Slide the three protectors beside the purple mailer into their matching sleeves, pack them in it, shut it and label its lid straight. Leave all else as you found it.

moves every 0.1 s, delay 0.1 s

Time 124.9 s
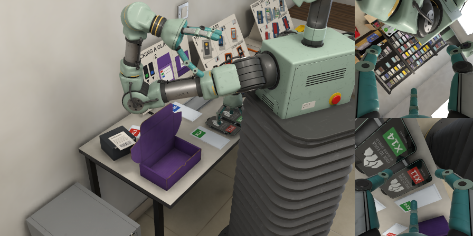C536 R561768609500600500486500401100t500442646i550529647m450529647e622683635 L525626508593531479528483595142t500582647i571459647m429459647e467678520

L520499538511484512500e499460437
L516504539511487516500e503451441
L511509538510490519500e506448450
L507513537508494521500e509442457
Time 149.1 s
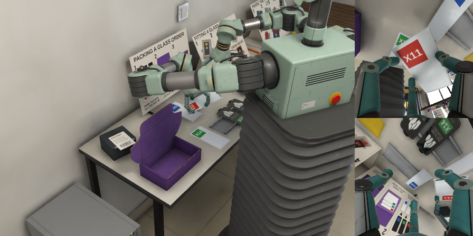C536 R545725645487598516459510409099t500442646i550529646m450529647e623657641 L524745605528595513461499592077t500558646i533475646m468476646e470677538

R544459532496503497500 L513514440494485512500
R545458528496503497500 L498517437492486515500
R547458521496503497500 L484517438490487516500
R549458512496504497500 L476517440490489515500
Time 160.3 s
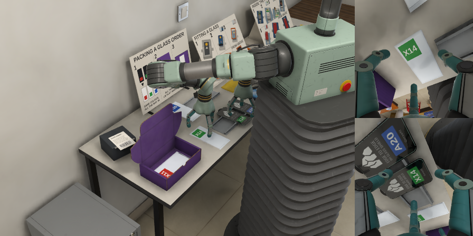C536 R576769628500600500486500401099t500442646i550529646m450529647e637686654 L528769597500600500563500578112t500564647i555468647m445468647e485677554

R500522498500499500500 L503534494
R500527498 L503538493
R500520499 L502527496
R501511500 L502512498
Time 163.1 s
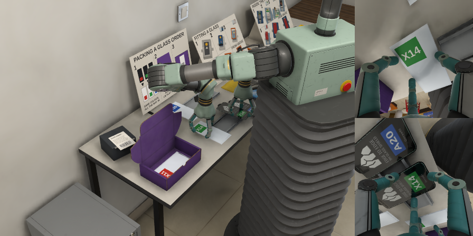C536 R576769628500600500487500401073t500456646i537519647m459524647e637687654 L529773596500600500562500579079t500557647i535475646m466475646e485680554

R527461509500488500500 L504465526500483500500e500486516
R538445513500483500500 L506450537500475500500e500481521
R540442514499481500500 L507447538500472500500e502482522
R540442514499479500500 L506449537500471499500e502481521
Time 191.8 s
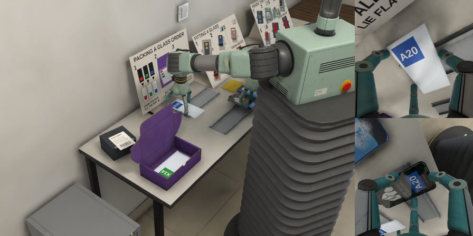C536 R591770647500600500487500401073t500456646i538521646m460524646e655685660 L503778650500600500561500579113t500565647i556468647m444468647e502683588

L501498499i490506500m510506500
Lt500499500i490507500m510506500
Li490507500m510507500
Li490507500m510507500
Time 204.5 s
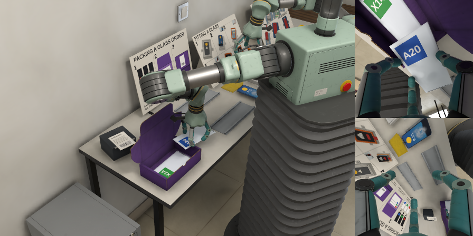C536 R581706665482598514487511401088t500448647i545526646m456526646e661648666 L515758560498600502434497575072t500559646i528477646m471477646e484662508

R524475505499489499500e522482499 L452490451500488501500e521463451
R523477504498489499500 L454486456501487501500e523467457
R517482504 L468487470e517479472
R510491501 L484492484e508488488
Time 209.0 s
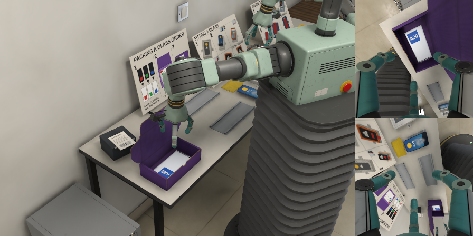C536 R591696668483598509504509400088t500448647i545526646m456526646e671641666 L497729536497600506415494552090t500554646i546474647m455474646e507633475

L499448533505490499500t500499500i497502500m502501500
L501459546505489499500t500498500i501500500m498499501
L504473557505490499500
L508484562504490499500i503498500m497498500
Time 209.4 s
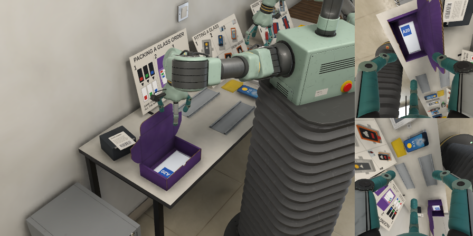C536 R591696668483598509503509401088t500448647i545526646m456526646e671641666 L497712547496599511409492541085t500552647i543475647m457475647e509629474

L512492564503492500500
L515496564503492500500
L517497564504493500500
L519496563504493500500
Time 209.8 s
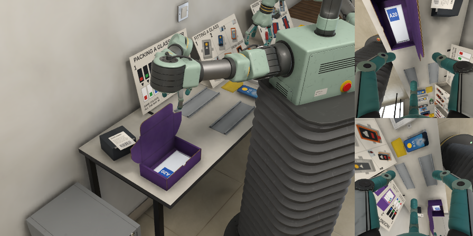C536 R590696668483598509504509401088t500448647i545526646m456526646e671641666 L500709569495599514405491531087t500552647i545474647m455474646e494639489

L521491562504493500500
L522487558503493500500e477553576
L516488540
L510492521
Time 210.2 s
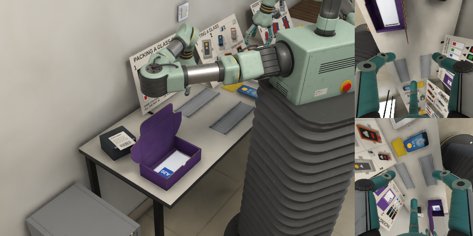C536 R590696668483598509504509401088t500448647i545526646m456526646e671640666 L506707590495598518403490523088t500552647i545474647m455474646e483657513

hold
hold
hold
hold
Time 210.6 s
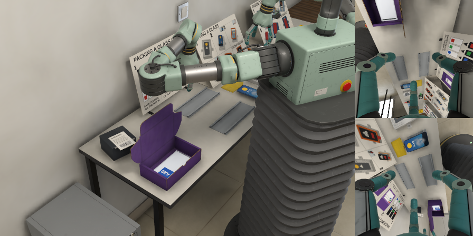C536 R591696667483598509504509401088t500448647i545526646m456526646e671640666 L507706594494598518403490522088t500552647i545474647m455474646e481661520

hold
L501499500
L500499500
hold
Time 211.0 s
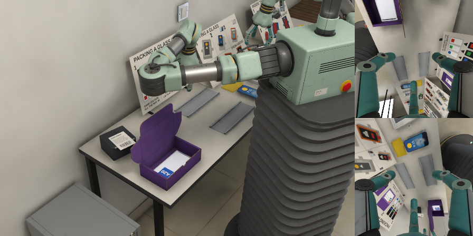C536 R590696668483598509504509401088t500448647i545526646m456526646e671640666 L507706594494598518403490522088t500552647i545474647m455474646e481661521

L501499499
hold
hold
B499501500
B495506502
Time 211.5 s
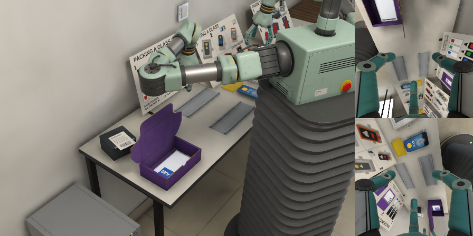C536 R590696668483598509504509401088t500448647i545526646m456526646e671640666 L507706594494598518403490522088t500552647i545474647m455474646e481661520

B488516506
B479527511
B470537514
B464545517
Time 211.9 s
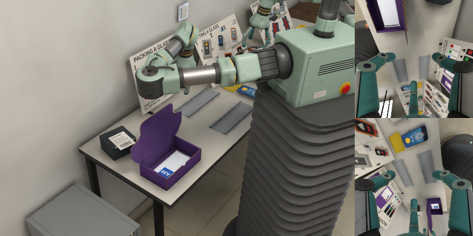C536 R584697660482598508505509401088t500448647i545526646m456526646e666640661 L502706585493598517403490520088t500552647i545474647m455474646e478661511

B461550519
B460550519
B462547518
B466542516
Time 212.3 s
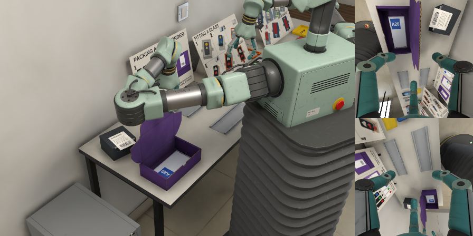C536 R564695632483598508511510401088t500448647i545526646m456526646e647640641 L486706552493598518402490515088t500552647i545474647m455474646e468661482

B473534513
B481524509
B491513505
B495508503
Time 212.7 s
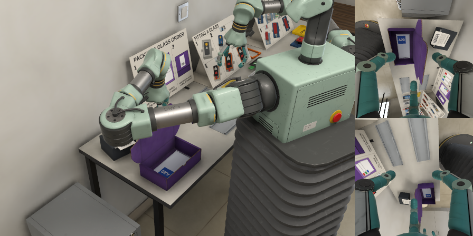C536 R554696616482598507514510401088t500448647i545526646m456526646e635641625 L478706534492598518401490511088t500552647i545474647m455474646e461662462

B492513504
B485525508
R498496491501499500500 B478537512
B472546516
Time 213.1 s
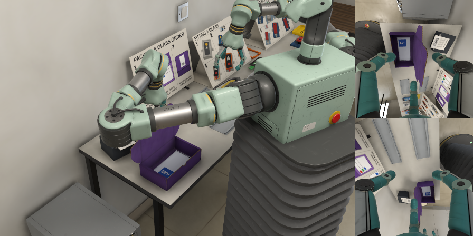C536 R549697612481598505516508402088t500448647i545526646m456526646e630641619 L476706529491598516401490510088t500552647i545474647m455474646e458661453

B467552517
B466555518
B468553517
L504498506500500500500 B471548516
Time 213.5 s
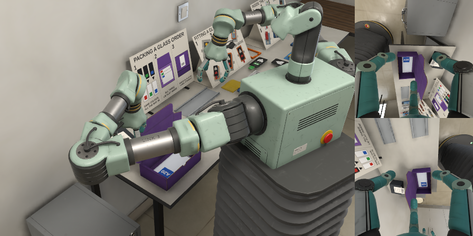C536 R529695583482598506522510403088t500448647i545526646m456526646e612640600 L460706495491598517401490505088t500552647i545474647m455474646e449661423

B475540514
B481530510
B489518506
L503498501
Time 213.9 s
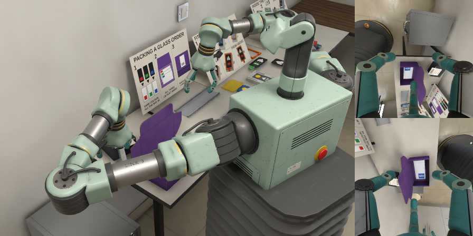C536 R518696566482598505525510404088t500448647i545526646m456526646e599641583 L451706476491598517400491501088t500552647i545474647m455474646e442661402

hold
hold
hold
hold
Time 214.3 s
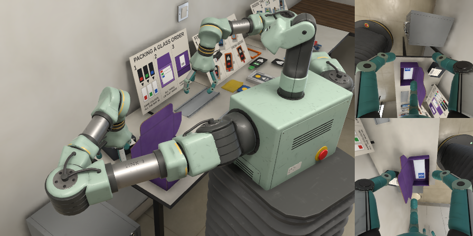C536 R518696567481598504525509404088t500448647i545526646m456526646e597641581 L452706477491598516400490501088t500552647i545474647m455474646e441662400

hold
hold
hold
hold
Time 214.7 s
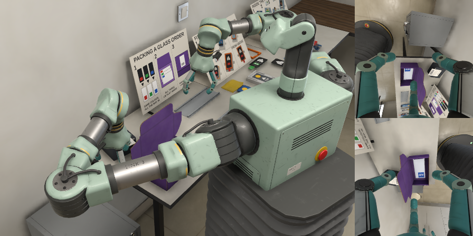C536 R517696565481598505525510404088t500448647i545526646m456526646e596640581 L451706475491598517400490501088t500552647i545474647m455474646e442661398

hold
hold
hold
hold
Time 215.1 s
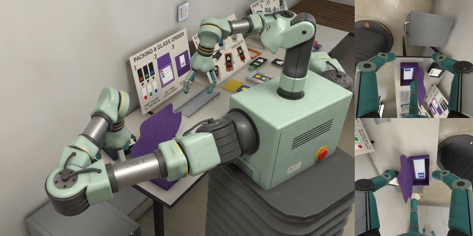C536 R517696566481598505525509404088t500448647i545526646m456526646e597640581 L451706476491598517400490501088t500552647i545474647m455474646e441661399

R501500498 L501501499
R502505499e499507500 L502505499e499508503
R502511500e499513500 L502510500e499514503
R502518501e499520500 L502517500e499521503
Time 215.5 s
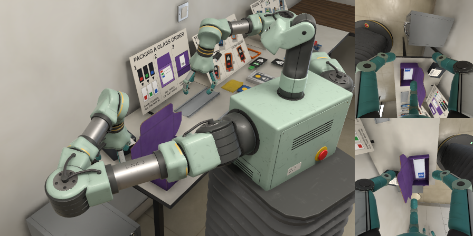C536 R517697565481598505525510404088t500448647i545526646m456526646e596641581 L451707476491598517400490501088t500552647i545474647m455474646e441661398

R502522501e498525500 L502522500e499525503
R502527500e498528500 L501527500e500527502
R502527499e498527500 L501527499e500526501
R502525499e498525500 L501524499e500525501
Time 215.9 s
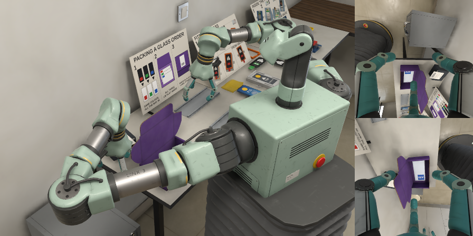C536 R517706566481598505525509404088t500448647i545526646m456526646e596648581 L451716476491598517400490501088t500552647i545474647m455474646e441668399

R502520499e498522500 L502520499e499523502
R502519499e498522500 L502519500e499523503
R501517500e498520499 L502518500e499521503
R501522500e498524499 L502522500e499524502
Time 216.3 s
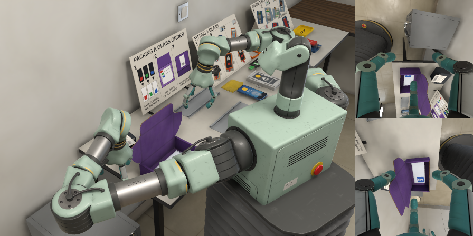C536 R517713566481598505525510404088t500448647i545526646m456526646e596656581 L451723476491598517400490501088t500552647i545474647m455474646e442676398

R501525500e498527499 L501525499e499527502
R502528499e499530500 L501527499e499531502
R502527499e499530500 L501526499e499531502
R502527499e499529500 L502526500e499531502
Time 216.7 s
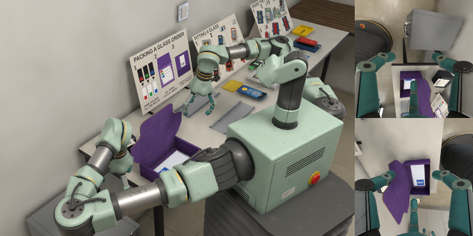C536 R517722566481598505525510404088t500448647i545526646m456526646e596665581 L451733476491598517400490501088t500552647i545474647m455474646e441685398

R501525500e498528500 L502525500e499529503
R501525500e498527500 L502525500e499527502
R501523500e498526500 L501524499e499526502
R502524499e499526500 L501524499e499527502
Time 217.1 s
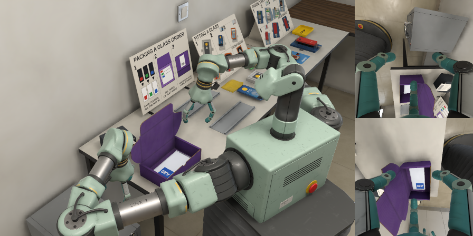C536 R517732566481598505525510404088t500448647i545526646m456526646e596674581 L451742476491598517400490501088t500552647i545474647m455474646e441694398

R502525499e499527500 L501525499e499528502
R502527499e499529500 L501526500e499529502
R502527500e499529500 L502526500e499529502
R501526500e499528500 L501526500e499529502
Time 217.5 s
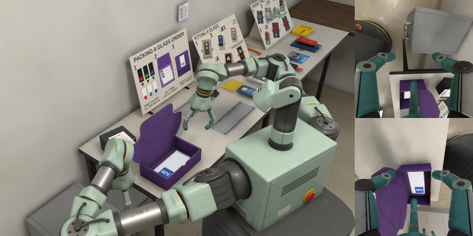C536 R517741565481598505525510404088t500448647i545526646m456526646e596683581 L451751476491598517400490501088t500552647i545474647m455474646e441703398

R501525500e498528500 L502525500e499529502
R501524500e498526500 L501524500e499527502
R501522499e499525500 L501521499e499525502
R502518500e499522499 L501518499e499525503
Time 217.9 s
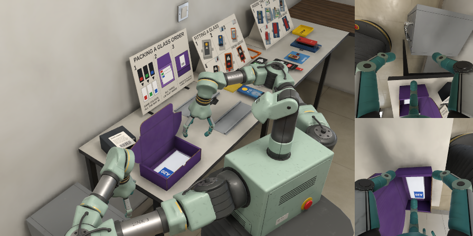C536 R517750566481598505525510404088t500448647i545526646m456526646e596693581 L451760476491598517400490501088t500552647i545474647m455474646e441713398

R502513499e499517499 L502512499e499520502
L502506500
R501501500
hold
